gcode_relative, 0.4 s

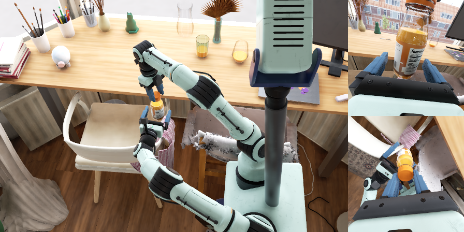R 335 -349 240, -15 10 -98, -56 -83 0, 40. L 339 -356 112, -9 -99 -9, -100 9 0, 94. Camera 89 533 1341, 12 -58 -81, -99 -15 -4

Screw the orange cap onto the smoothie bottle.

T1 G91 G1 X-8.5 Y-33.6 Z-3.3 A0.1 B0.0 C10.5 S0.3
T2 G91 G1 X3.3 Y57.8 Z7.1 A3.0 B-0.1 C0.1 S93.7
